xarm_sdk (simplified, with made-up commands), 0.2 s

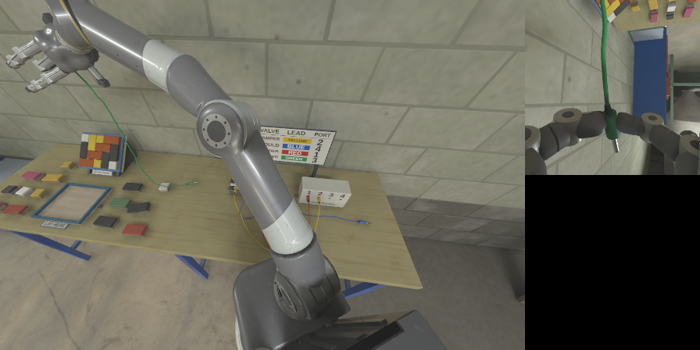R 789 488 653, 67 60 -43, -67 75 1, 8, tips 0 -19 156, 30 108 170, 0 13 160, -30 95 176. Base. Camera 14 130 834, 62 -23 -75, -34 -94 0
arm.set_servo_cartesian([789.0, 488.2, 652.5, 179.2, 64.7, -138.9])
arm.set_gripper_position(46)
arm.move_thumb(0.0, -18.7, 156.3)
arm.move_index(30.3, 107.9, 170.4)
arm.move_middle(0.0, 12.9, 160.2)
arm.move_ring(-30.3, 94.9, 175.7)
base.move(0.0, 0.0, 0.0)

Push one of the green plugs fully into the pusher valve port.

arm.set_servo_cartesian([789.0, 488.1, 652.6, 179.2, 64.7, -138.9])
arm.set_gripper_position(1)
arm.move_thumb(0.0, -4.4, 148.5)
arm.move_index(30.3, 108.4, 169.6)
arm.move_middle(0.0, -12.9, 143.4)
arm.move_ring(-30.3, 94.9, 175.6)
